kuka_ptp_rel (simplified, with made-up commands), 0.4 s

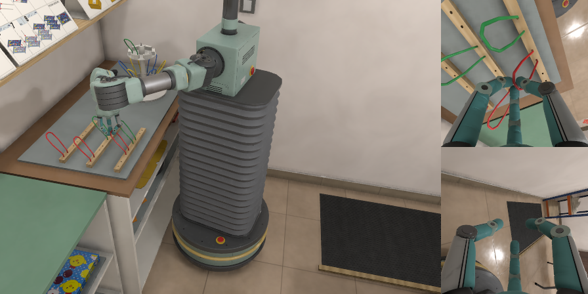R joints 19 26 -131 63 -134 72 72, -90 -394 469, -63 -53 -57, -78 42 47, 45, tips 0 -31 147, 27 15 146, -27 16 147. L joints 104 70 -119 122 -120 89 -143, 381 364 888, 0 0 -100, -98 -21 0, 6, tips 0 11 147, 9 -5 147, -9 -5 147. Torso joints 357. Base. Camera -494 1366 1781, 29 -75 -60, -92 -39 5

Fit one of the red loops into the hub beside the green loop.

R: GRIP(45.2)
L: PTP_REL {A1 5.70, A2 2.45, A3 1.27, A4 6.19, A5 0.35, A6 7.37, A7 0.04}
L: GRIP(0.6)
L: SET_thumb({thumb_x 0.0, thumb_y -5.9, thumb_z -2.2})
L: SET_index({index_x -5.0, index_y 2.8, index_z -3.2})
L: SET_middle({middle_x 5.3, middle_y 2.6, middle_z -3.2})
